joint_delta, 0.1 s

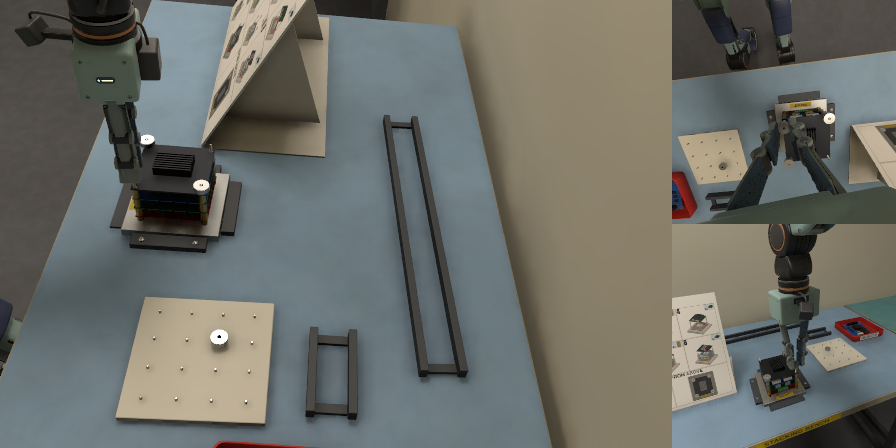R joints -11 1 6 118 0 61 -171, 376 103 117, 0 0 -100, -14 99 0, 17. Torso joints 225. Base. Camera 585 -499 675, 6 68 -73, 100 1 9

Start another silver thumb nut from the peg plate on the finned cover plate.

R500504500506499490501492 B500500500
